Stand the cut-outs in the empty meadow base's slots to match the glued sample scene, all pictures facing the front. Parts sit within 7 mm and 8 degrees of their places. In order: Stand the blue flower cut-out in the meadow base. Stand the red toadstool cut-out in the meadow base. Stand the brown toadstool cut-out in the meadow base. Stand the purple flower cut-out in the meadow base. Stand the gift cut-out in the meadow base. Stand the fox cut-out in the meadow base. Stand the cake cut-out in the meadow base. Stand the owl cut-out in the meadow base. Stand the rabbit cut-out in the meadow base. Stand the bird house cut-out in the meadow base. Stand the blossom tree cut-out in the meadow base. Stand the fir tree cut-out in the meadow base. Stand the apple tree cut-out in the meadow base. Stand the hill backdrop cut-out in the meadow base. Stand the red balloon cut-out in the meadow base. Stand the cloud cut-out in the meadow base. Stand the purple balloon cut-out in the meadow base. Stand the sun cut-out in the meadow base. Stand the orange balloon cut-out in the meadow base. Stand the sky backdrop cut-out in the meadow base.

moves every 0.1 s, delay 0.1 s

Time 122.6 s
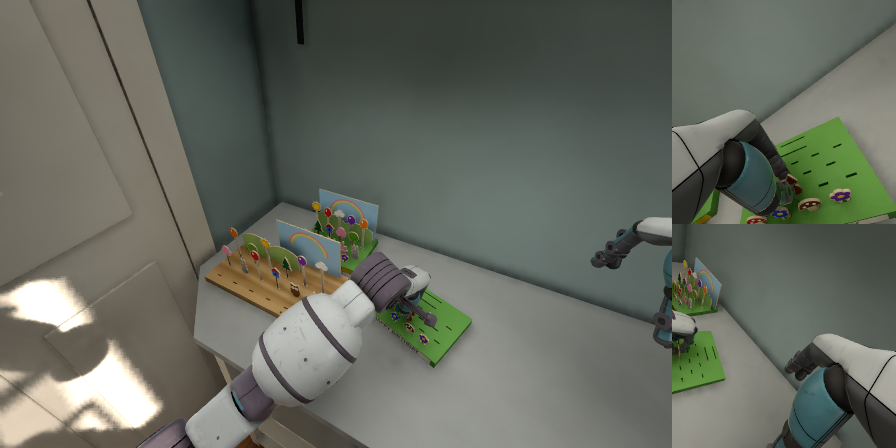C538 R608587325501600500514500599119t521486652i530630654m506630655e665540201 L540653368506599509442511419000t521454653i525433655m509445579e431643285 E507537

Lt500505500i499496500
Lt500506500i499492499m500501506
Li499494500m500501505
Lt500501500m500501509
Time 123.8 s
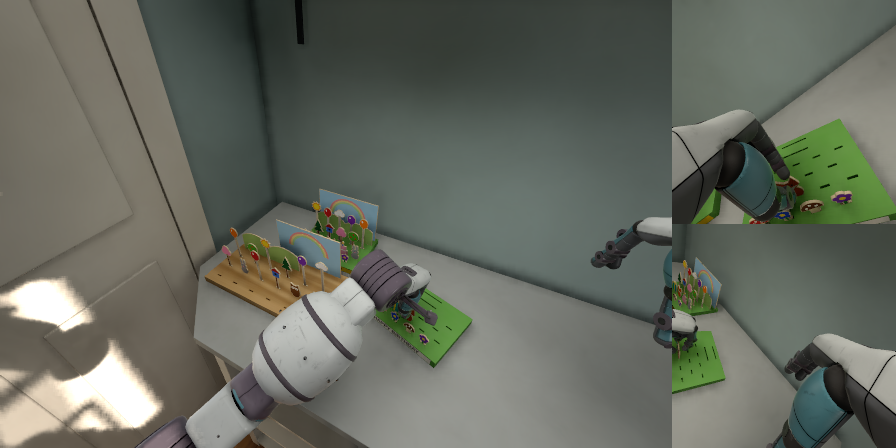C538 R608587325501600500514500599119t521486652i530630654m506630655e665540201 L539650368507599509442511419003t521459653i524425655m509446592e431643285 E507537

L481479504500497500500
L467482506501495499500e477496502
L456486508501494499500e468497497
L450487509501494499500
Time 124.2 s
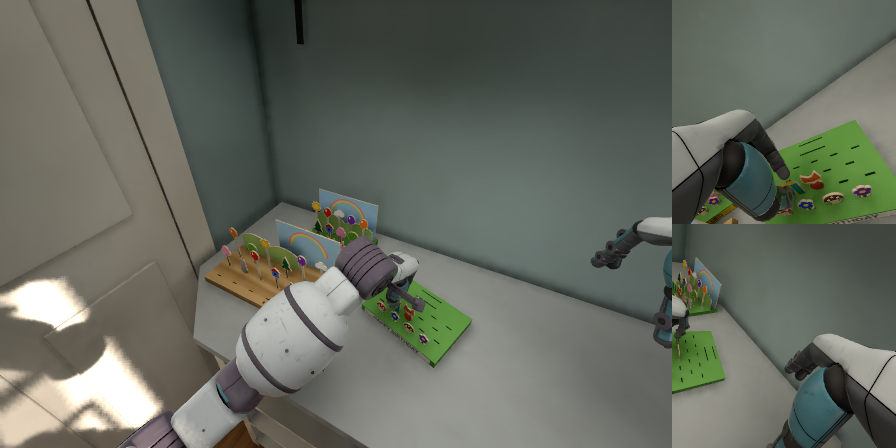C538 R608587325500600500514500599119t521486652i530630654m506630655e665540200 L529643370507599511446513417003t521459653i524425655m509446592e426641287 E507537

L449486509501494499500
L449487509501494500500
L449487509501494500500
L449487509501493500500
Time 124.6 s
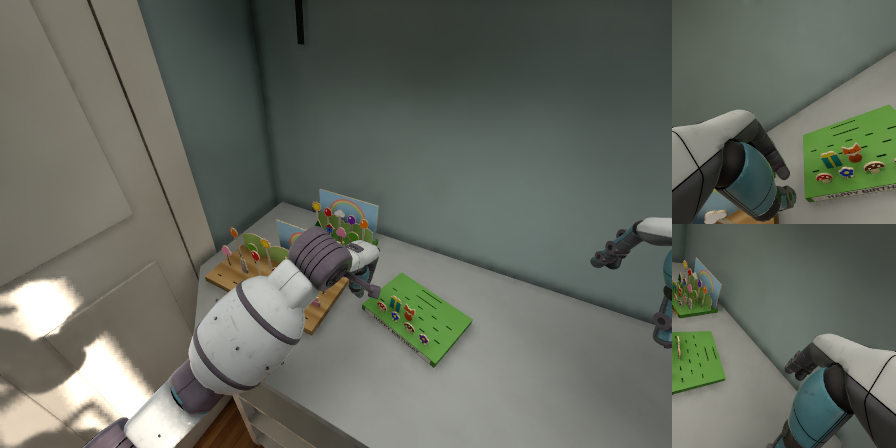C538 R608587325500600500514500599119t521486652i530630654m506630655e665540201 L508637374507599513454515413003t521459653i524425655m509446592e412640284 E507537

L449489509501493500500
L450492509501494500500
L455500508501494500500
L464512506501495500500
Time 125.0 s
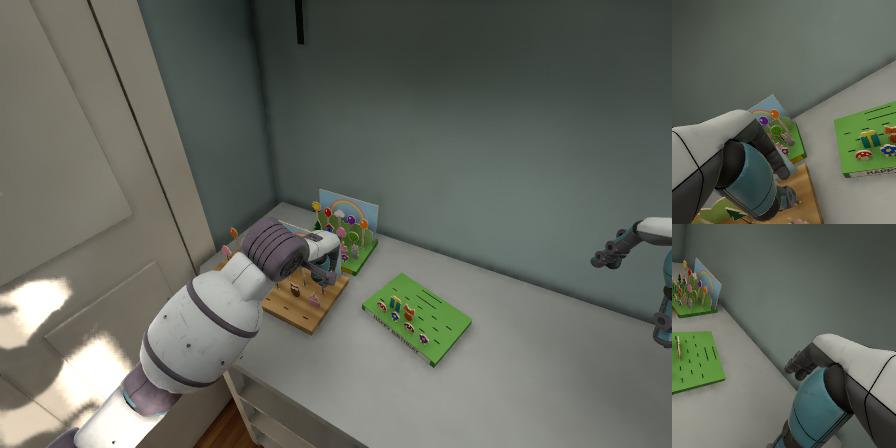C538 R608587325500600500514500599119t521486652i530630654m506630655e665540201 L487632378507599516462517409003t521459653i524425655m509446592e399638280 E507537

L477520504501496500500
L488521503501497501500
L496517502
hold
